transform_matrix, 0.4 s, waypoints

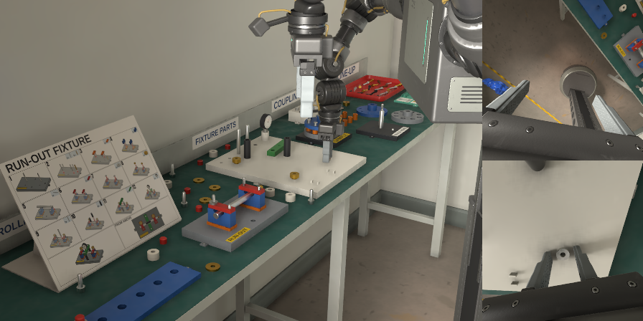R 258 -511 13, 0 0 -100, -28 -96 0, 38. L 400 330 442, 0 0 -100, 0 -100 0, 110. Base. Camera 486 1482 781, 2 -93 -37, -100 -2 0
right matrix: 0.961 -0.278 0.002 0.258 -0.278 -0.961 -0.004 -0.511 0.003 0.003 -1.000 0.013; gripper: 0.038
left matrix: 1.000 0.000 0.000 0.400 0.000 -1.000 0.000 0.330 0.000 0.000 -1.000 0.442; gripper: 0.110
base: 0.000 0.000 0.000

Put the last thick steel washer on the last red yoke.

right gripper: 0.000
left matrix: 1.000 -0.001 0.000 0.400 -0.001 -1.000 0.001 0.330 0.000 -0.001 -1.000 0.442
